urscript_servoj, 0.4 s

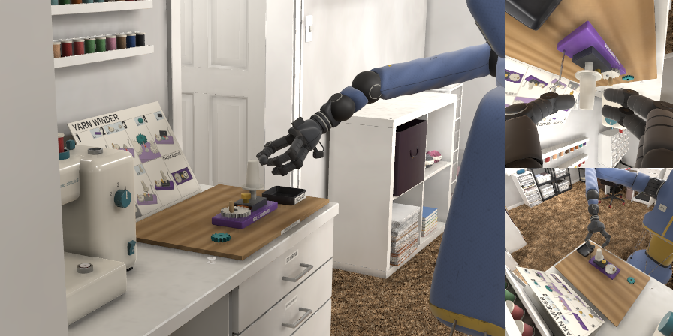R joints 114 54 -114 122 -22 3 9, 762 -47 923, 37 75 -55, -90 45 0, 43, tips 0 -33 159, 15 32 160, -15 32 160. Torso joints 456. Camera -577 1586 1426, 63 -74 -23, -76 -65 0
servoj([1.9964, 0.9408, -1.9930, 2.1267, -0.3900, 0.0558, 0.1584])
rq_move(183)
set_thumb([0.000, -0.033, 0.159])
set_index([0.015, 0.032, 0.160])
set_middle([-0.015, 0.032, 0.160])
set_torso([0.456])

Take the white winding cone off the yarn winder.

servoj([1.9634, 0.9008, -1.9870, 2.1040, -0.3733, 0.0303, 0.1541])
set_thumb([0.000, -0.034, 0.159])
